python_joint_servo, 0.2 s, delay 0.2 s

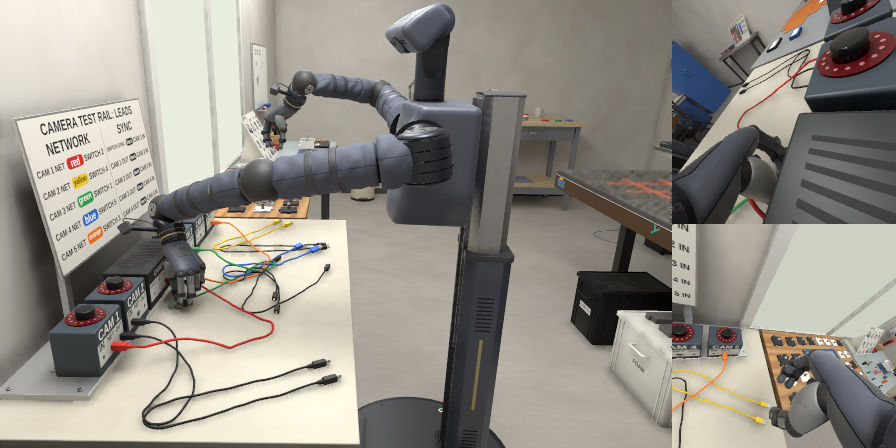R joints 131 72 -115 120 -108 87 -98, 493 -359 298, 4 6 -100, 82 -58 0, 34, tips 15 22 124, 23 71 125, 6 71 125, -10 40 66, -21 39 59. L joints 80 1 -115 29 -84 104 -13, 605 192 14, 5 5 -100, 74 -67 0, 9, tips 15 -35 124, 24 -60 125, 7 -59 124, -10 -40 64, -21 -39 58. Torso joints 675. Base. Camera 152 1185 544, 9 -95 -31, -100 -10 1
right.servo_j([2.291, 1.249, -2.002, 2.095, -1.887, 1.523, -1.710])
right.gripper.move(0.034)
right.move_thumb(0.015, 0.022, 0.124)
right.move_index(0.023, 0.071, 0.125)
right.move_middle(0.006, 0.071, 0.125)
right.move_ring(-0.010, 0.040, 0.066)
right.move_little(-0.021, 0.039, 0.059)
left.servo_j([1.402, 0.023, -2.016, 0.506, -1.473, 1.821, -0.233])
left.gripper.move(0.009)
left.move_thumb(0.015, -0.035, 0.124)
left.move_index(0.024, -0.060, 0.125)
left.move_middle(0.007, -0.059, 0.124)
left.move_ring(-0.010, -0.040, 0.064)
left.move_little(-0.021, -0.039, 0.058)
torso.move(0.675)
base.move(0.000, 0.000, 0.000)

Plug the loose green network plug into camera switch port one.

right.move_index(0.024, 0.071, 0.125)
right.move_little(-0.022, 0.039, 0.059)
left.servo_j([1.510, 0.113, -2.010, 0.748, -1.482, 1.843, -0.214])
left.gripper.move(0.000)
left.move_thumb(0.018, -0.059, 0.113)
left.move_index(0.021, -0.047, 0.120)
left.move_middle(0.005, -0.048, 0.119)
left.move_ring(-0.010, -0.040, 0.060)
left.move_little(-0.020, -0.039, 0.054)
